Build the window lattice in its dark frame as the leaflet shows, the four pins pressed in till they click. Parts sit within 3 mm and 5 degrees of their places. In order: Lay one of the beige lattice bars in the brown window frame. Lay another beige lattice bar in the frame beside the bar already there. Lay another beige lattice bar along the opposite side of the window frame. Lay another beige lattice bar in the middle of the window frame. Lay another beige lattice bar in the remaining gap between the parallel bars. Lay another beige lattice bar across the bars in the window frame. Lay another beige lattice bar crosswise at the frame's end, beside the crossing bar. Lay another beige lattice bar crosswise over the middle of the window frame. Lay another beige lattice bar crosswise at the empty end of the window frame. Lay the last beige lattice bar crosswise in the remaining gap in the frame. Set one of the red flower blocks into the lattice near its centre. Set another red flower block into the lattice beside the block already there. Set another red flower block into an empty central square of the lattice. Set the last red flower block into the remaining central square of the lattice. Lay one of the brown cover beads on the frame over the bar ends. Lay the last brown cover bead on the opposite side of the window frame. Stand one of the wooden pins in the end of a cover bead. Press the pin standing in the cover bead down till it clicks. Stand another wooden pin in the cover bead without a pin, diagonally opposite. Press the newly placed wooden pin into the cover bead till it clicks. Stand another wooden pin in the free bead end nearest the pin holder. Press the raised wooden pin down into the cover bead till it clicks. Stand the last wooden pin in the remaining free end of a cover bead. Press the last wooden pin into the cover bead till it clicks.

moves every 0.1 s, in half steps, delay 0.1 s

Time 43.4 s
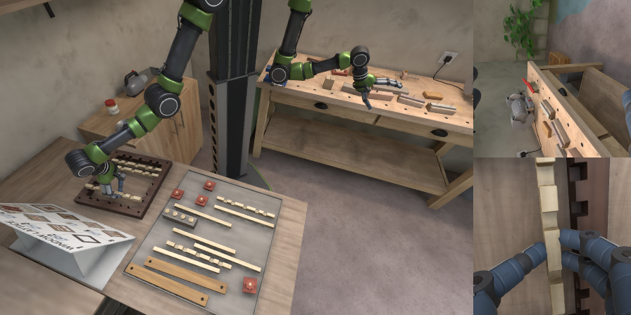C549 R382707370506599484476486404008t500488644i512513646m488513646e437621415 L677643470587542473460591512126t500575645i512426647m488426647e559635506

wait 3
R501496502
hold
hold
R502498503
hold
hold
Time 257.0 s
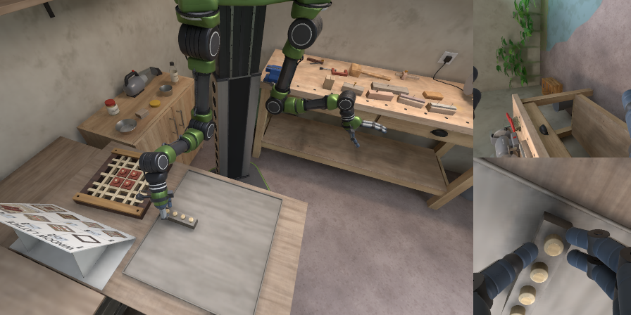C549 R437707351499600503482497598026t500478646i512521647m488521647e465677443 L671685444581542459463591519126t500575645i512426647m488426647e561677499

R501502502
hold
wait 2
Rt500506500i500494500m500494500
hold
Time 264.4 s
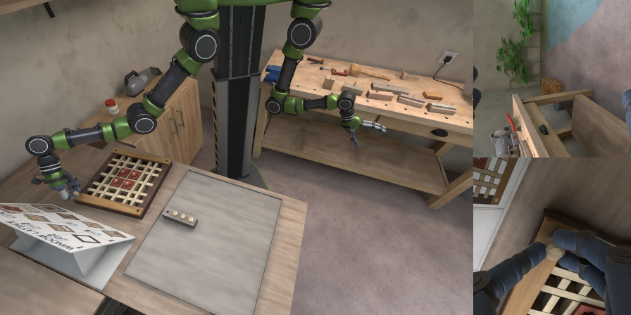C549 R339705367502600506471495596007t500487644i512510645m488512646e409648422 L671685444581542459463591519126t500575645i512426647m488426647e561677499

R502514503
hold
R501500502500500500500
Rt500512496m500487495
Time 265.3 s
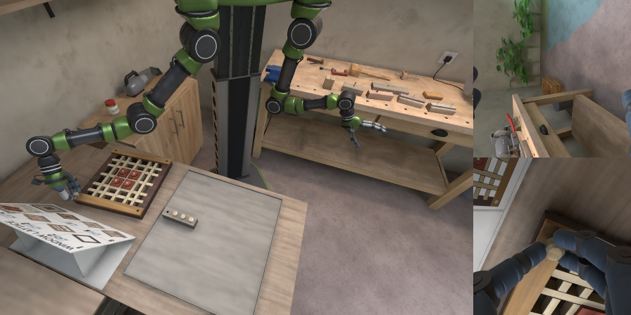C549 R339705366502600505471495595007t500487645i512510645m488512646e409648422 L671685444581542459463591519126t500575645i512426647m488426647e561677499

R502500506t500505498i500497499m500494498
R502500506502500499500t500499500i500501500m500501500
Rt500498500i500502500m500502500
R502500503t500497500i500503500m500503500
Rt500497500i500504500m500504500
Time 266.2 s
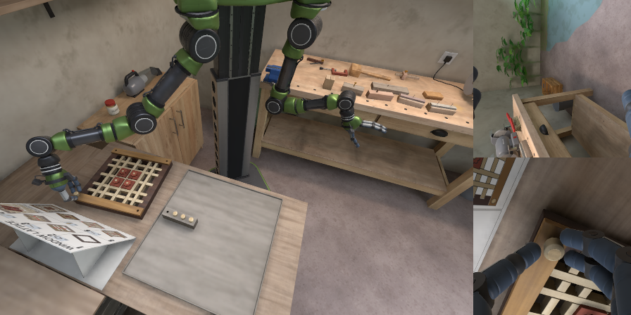C549 R339706367502600506471495595021t500480645i512517646m488519646e409648422 L671685444581542459463591519126t500575645i512426647m488426647e561677499

hold
R501494502
R502488503
R502480503
R502474503
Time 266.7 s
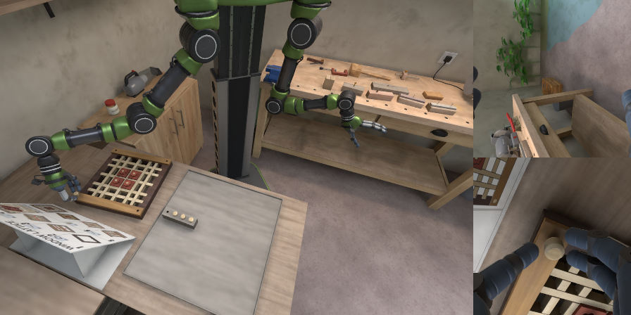C549 R339705367502600506471495595024t500479645i512520646m488520646e409647422 L671685444581542459463591519126t500575645i512426647m488426647e561677499

R497474515
R492478535
R491490540
R493502531
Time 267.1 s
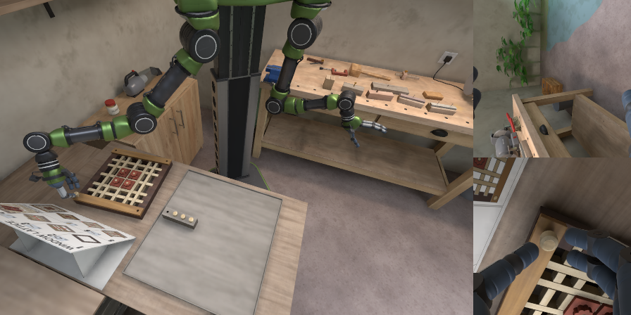C549 R339701369502600506471495595024t500479645i512520646m488520646e409648423 L671685443581542459463591519126t500575645i512426647m488426647e561677499

R498514514
R501520504
R502526503t500499501
R502532503
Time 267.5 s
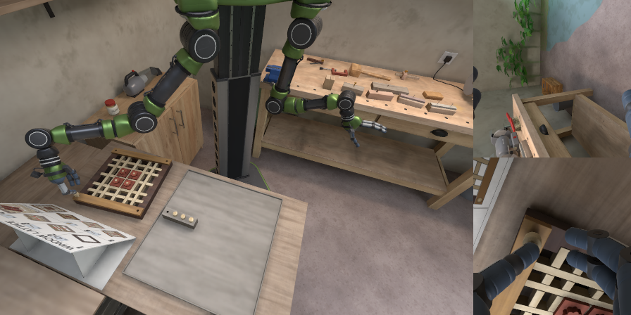C549 R338702372502600505471495595023t500480644i512520646m488520646e408648424 L671685444581542459463591519126t500575645i512426647m488426647e561677499

R502532506t500496502
Rt500496502
hold
Rt500495503
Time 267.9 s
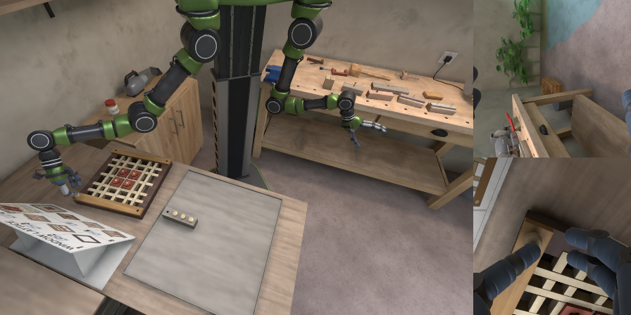C549 R338704372502600505471496595023t500481644i512520646m488520646e408648425 L671685444581542459463591519126t500575645i512426647m488426647e561677499

R502518503
Rt500495503
R502518503
R502506503t500494503
R502486503
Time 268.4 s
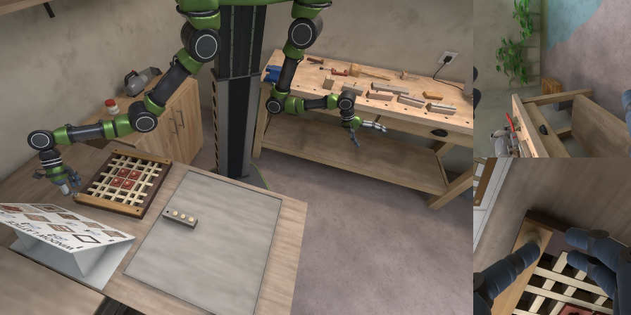C549 R338704372502600504471496596023t500480645i512520646m488520646e408648425 L671685444581542459463591519126t500575645i512426647m488426647e561677499

R520470500
R548460490
R585464482501502502500t500501499
R614478477498504501500t500503498
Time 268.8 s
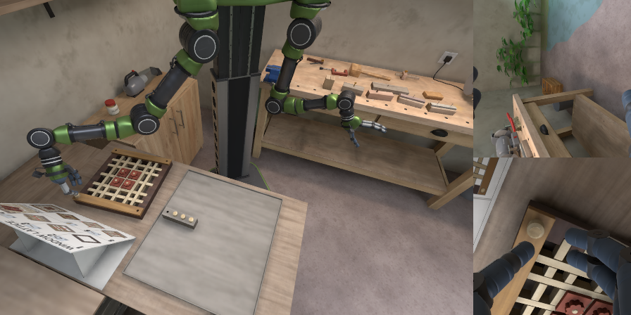C549 R342700371502600506471495595029t500475648i512520646m488520646e411651425 L671685443582541459463591519126t500575645i512426647m488426647e561677499

R629490473498504501500
R635498471
R633500469500504500500t500501499
R633500469
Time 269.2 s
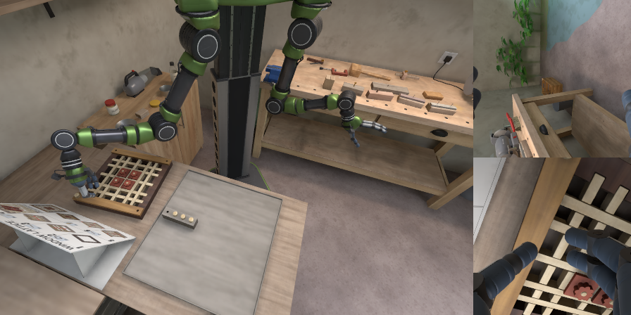C549 R364698366501600505473495596026t500478646i512520646m488520646e426662427 L671685444581542460463591519126t500575645i512426647m488426647e561677499

R635498471499504498500
R635498471499504498500
R635498471
R633498472498504501500
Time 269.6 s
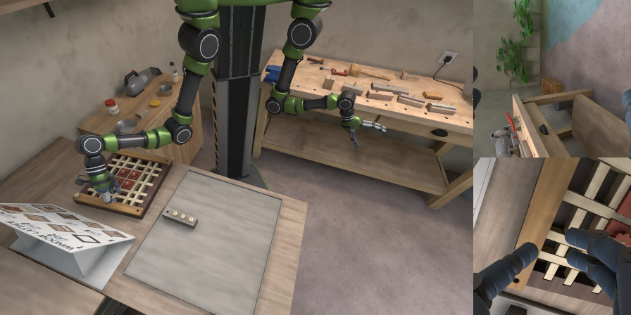C549 R387698361501600505475495597025t500478645i512520646m488520646e441669430 L671685443581542460463591519126t500575645i512426647m488426647e561677499

R633498472
R633500472498504501500
R633498472
R633498472499504498500
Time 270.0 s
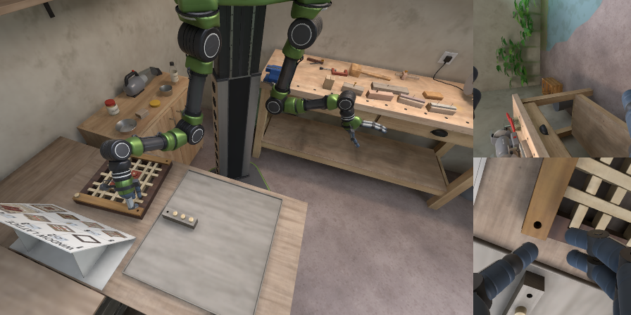C549 R410698355500600504477496597025t500478645i512520646m488520646e453674434 L671685444581542460463591519126t500575645i512426647m488426647e561677499

R632498471
R632500471497504500500
R629500470498504501500
R623500472
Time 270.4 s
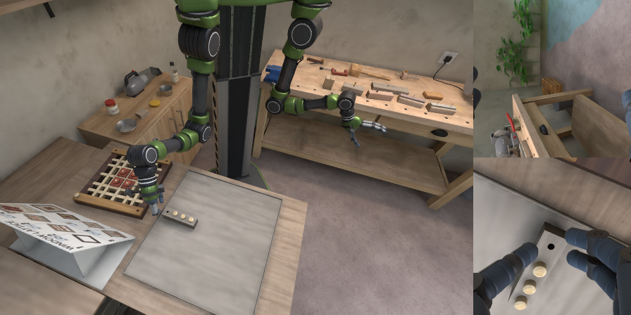C549 R433698350500600504479496598025t500478645i512520646m488520646e461676437 L671685444581542460463591519126t500575645i512426647m488426647e561677499

R607506477
R585516482499502498500
R557522488
R532522495
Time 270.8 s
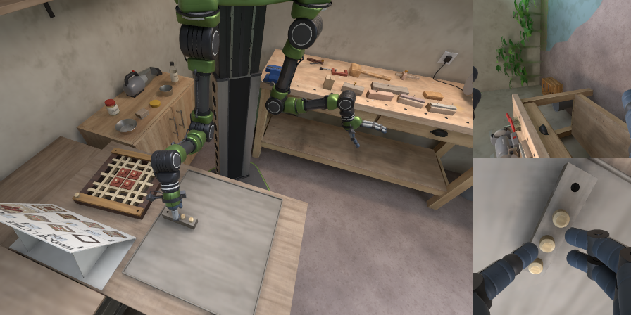C549 R451699346499600504481496598025t500478645i512520646m488520646e465676439 L671685444581542459463591519126t500575645i512426647m488426647e561677499

R513516500
hold
hold
hold
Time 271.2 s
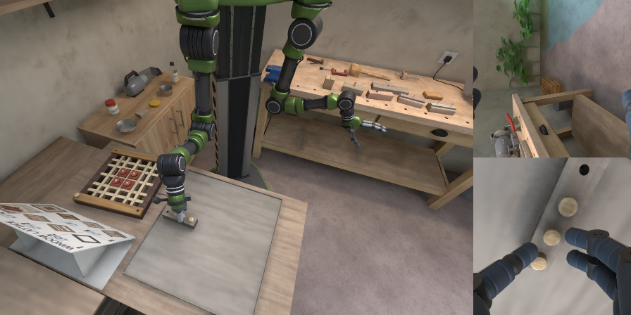C549 R454702345500600504481496598025t500478645i512520646m488520646e466676440 L671685444581542459463591519126t500575645i512426647m488426647e561677499

hold
hold
hold
R498500501
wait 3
R500504500
R499510498498502501500
R497518500
R498522501
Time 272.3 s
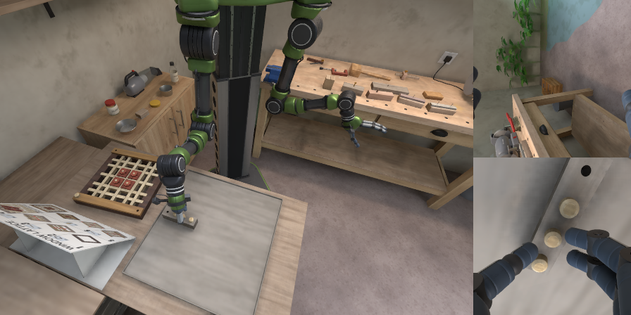C549 R454703345500600503481497598025t500478645i512520646m488520646e466676440 L671685444581542459463591519126t500575645i512426647m488426647e561677499

R500522503
R500516503
R500510503
R500506500
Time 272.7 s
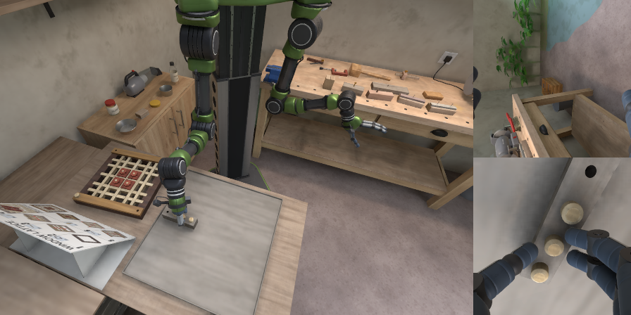C549 R454707345499600503482497598025t500478645i512520646m488520646e467677441 L671685444581542459463591519126t500575645i512426647m488426647e561677499

hold
hold
hold
R500498503t500503500i500497500m500496500
Rt500504500i500496500m500495500
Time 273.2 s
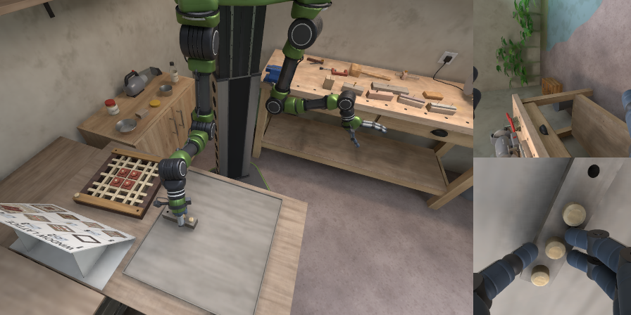C549 R454708345499600503482497598025t500478645i512520646m488520646e467677442 L671685444581542459463591519126t500575645i512426647m488426647e561677499

Ri500496500
Rt500504500i500496500m500495500
Rt500499500i500496500m500495500
Ri500496500m500495500
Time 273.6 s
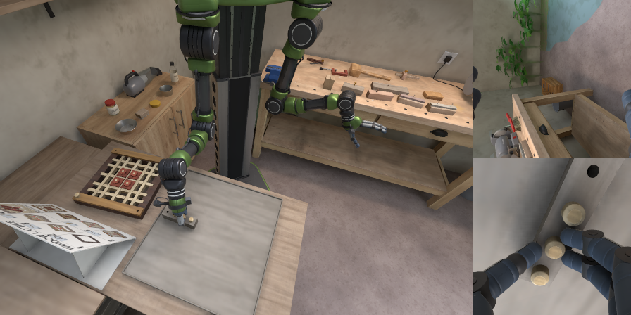C549 R454708345499600503482497598016t500483645i512516646m488515646e467677442 L671685444581542459463591519126t500575645i512426647m488426647e561677499

Ri500496500m500495500
Ri500496500m500499500
Ri500496500m500501500
Ri500495500
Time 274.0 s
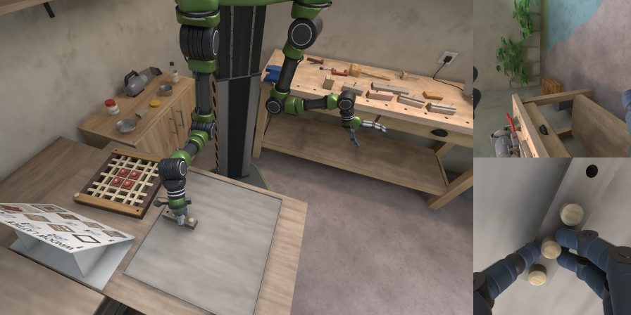C549 R454708345499600503482497598014t500481645i512511646m488511647e467677442 L671685444581542459463591519126t500575645i512426647m488426647e561677499

Ri500495500
Ri500499500m500499500
Rt500504499i500497499m500496499
Rt500507498i500496498m500494498
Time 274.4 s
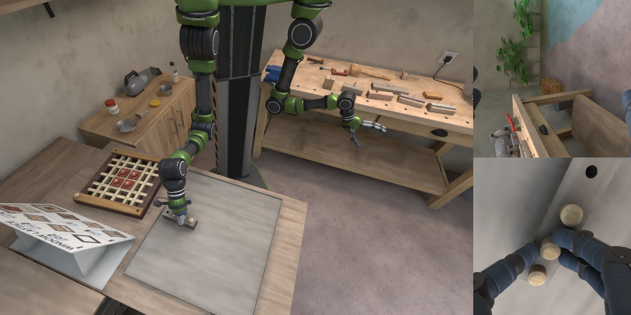C549 R454708345499600503482497598013t500480645i512509647m488512647e467677442 L671685444581542459463591519126t500575645i512426647m488426647e561677499

hold
Rt500506498i500494497m500495498
Rt500507497m500493497
Rt500508497i500493497
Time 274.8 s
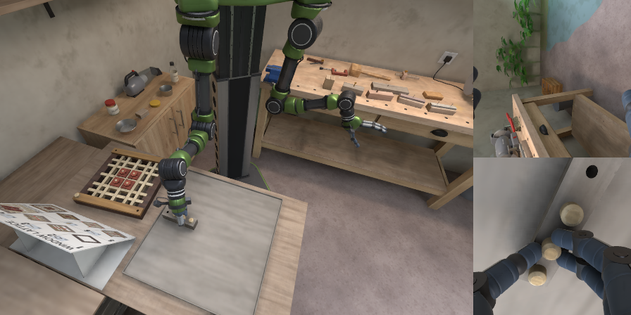C549 R454708345499600503482497598010t500483645i512508646m488511646e467677442 L671685444581542459463591519126t500575645i512426647m488426647e561677499

Rt500509497i500493497m500492497
Ri500492497
R500496503t500509497m500491497
R500486503
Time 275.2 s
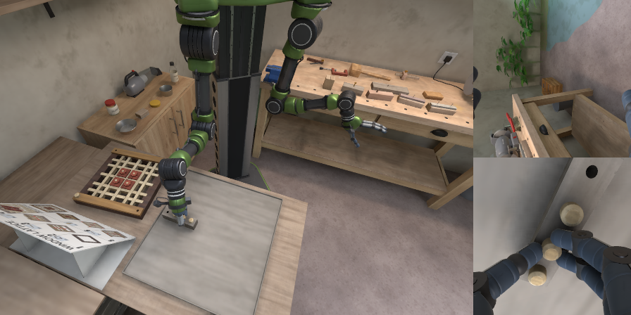C549 R454708345499600503482497598008t500484644i512507646m488510646e467677442 L671685444581542459463591519126t500575645i512426647m488426647e561677499

R500470503t500510497
R500448503m500490496
R496434511
R482434539500498500500t500510496i500492496
